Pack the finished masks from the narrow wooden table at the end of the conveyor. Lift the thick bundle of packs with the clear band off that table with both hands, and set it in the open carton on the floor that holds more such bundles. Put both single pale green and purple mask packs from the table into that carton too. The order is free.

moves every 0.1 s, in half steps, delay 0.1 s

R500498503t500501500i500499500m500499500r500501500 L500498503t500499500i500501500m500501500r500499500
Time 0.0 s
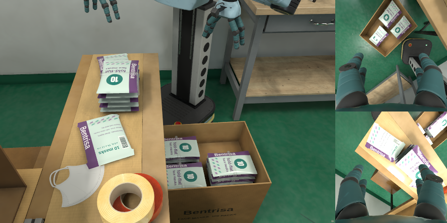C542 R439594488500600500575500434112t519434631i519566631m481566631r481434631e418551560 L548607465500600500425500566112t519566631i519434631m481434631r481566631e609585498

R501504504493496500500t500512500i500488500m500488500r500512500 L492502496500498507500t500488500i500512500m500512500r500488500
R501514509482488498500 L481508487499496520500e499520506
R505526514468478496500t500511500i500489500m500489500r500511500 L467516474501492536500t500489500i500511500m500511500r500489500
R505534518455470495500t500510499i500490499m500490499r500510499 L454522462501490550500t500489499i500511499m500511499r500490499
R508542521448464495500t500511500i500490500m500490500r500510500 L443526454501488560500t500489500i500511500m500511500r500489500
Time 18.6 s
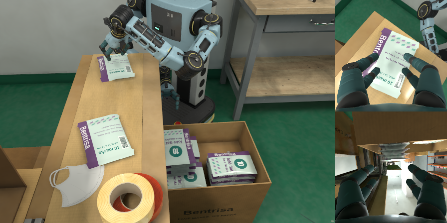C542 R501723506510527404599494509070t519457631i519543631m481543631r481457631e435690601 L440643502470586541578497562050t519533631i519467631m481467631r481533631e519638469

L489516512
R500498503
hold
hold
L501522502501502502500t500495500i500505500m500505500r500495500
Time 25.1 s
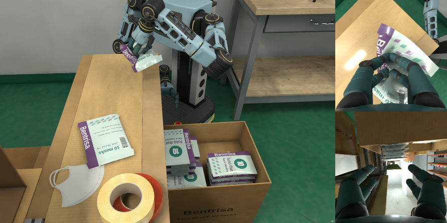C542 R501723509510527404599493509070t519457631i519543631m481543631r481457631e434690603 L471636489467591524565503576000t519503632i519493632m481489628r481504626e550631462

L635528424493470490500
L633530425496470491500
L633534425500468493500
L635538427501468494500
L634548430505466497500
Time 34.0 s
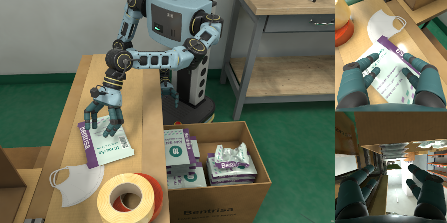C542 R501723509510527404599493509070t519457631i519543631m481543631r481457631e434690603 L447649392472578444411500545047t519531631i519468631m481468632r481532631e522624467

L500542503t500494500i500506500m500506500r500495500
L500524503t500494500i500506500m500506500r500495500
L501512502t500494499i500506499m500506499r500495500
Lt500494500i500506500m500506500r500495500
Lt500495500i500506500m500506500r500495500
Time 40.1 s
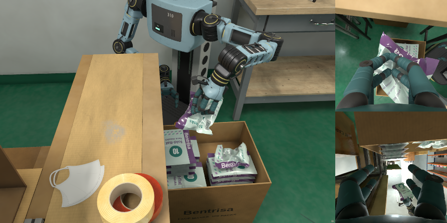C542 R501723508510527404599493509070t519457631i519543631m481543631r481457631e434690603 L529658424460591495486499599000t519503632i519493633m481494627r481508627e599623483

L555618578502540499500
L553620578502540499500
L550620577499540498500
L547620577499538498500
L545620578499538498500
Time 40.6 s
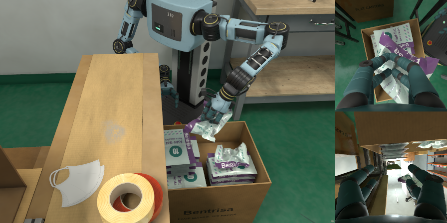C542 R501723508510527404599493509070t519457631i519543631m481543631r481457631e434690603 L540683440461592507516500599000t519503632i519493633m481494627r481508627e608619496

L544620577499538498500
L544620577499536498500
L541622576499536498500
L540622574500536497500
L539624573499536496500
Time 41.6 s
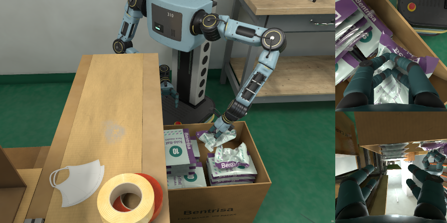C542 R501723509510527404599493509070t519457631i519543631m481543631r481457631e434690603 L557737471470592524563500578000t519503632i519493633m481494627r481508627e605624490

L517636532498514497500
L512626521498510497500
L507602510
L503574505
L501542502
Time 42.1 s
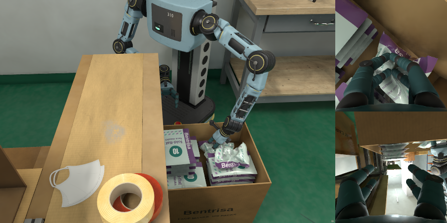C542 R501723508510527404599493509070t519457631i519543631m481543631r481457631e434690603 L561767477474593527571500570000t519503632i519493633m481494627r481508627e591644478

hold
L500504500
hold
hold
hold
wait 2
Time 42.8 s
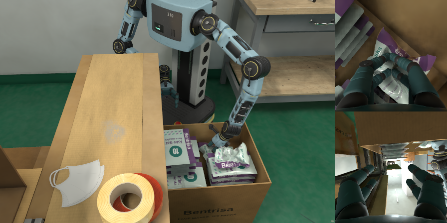C542 R501723508510527404599493509070t519457631i519543631m481543631r481457631e434690603 L561771477475593526571500570000t519503632i519493633m481494627r481508627e590646478

L500498500
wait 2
L500496500t500484491i500527484m500511495r500490495
Lt500504499i500506495m500494502r500506502
L500494500t500527502i500475501m500469506r500529505
L500490500t500544499i500459499m500458504r500540504
L502470499500502500500t500539499m500462502r500536502
L503444498498508501500t500524498i500474498
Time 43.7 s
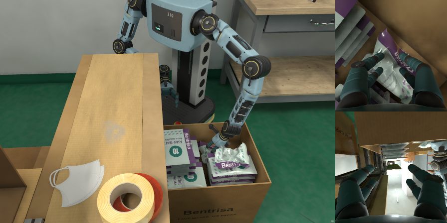C542 R501723508510527404599493509070t519457631i519543631m481543631r481457631e434690603 L561770477475593526571500570047t519533633i519470634m481467632r481534632e590645478

L502408496496516501500i500488498m500490499
L501378494494526502500
L499358496493534500500r500501500e571410563
L499348496493540500500e573418579
L498346497492542499500
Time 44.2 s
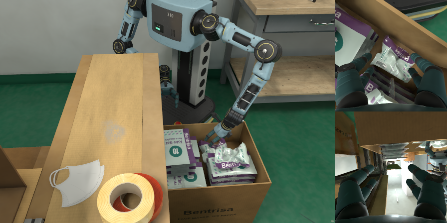C542 R501723508510527404599493509070t519457631i519543631m481543631r481457631e434690603 L562748476478594526582503558080t519548632i519452631m481452631r481549631e600631484

L496344498493544500500
L496344498493546500500
L496346498492548499500
L494350499493546497500
L496360501495542496500
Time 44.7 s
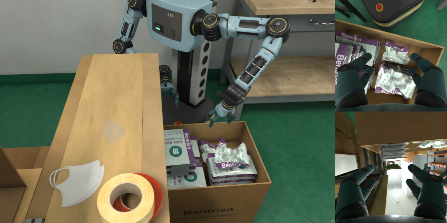C542 R501723508510526404599493509070t519457631i519543631m481543631r481457631e434690603 L561715475487596525596505528081t519548632i519452631m481452631r481549631e611617502

L496386501498534497500e512484541
L497414502500524497500
L498450501502514499500
L498474501
hold
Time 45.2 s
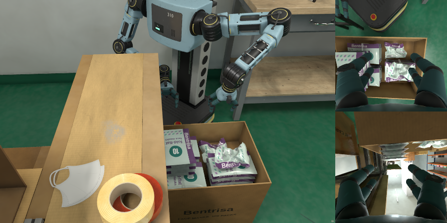C542 R501723509510527404599493509070t519457631i519543631m481543631r481457631e434690603 L561695475494597525600503509081t519548632i519452631m481452631r481549631e614612511

hold
hold
hold
hold
hold
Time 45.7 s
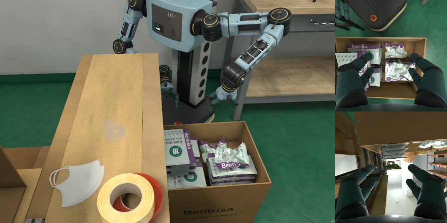C542 R501723509510527404599493509070t519457631i519543631m481543631r481457631e434690603 L561695475494597526600503509081t519548632i519452631m481452631r481549631e614612511

L498500501
hold
hold
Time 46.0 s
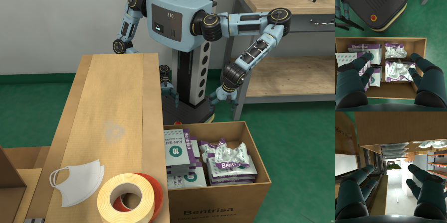C542 R501723509510527404599493509070t519457631i519543631m481543631r481457631e434690603 L561695475494597526600504508081t519548632i519452631m481452631r481549631e614613511

L500500503
hold
hold
hold
hold
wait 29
done
